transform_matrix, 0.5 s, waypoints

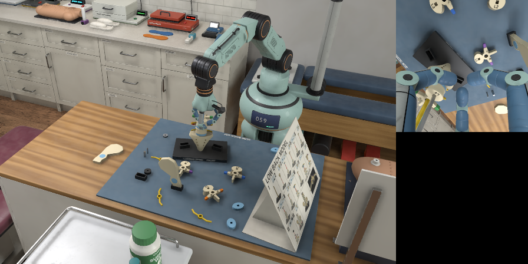R 583 -176 235, -6 2 -100, 54 -84 -5, 17, tips 0 -17 132, 14 8 133, -14 8 133. Base. Camera 1759 187 1054, -78 -26 -57, -33 94 3
matrix: 0.836 0.545 -0.062 0.583 0.547 -0.837 0.019 -0.176 -0.042 -0.050 -0.998 0.235; gripper: 0.017; thumb: 0.000 -0.017 0.132; index: 0.014 0.008 0.133; middle: -0.014 0.008 0.133
base: 0.000 0.000 0.000

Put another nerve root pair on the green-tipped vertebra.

matrix: 1.000 -0.001 -0.016 0.602 -0.001 -0.999 -0.044 -0.165 -0.016 0.044 -0.999 0.112; thumb: 0.000 -0.016 0.132
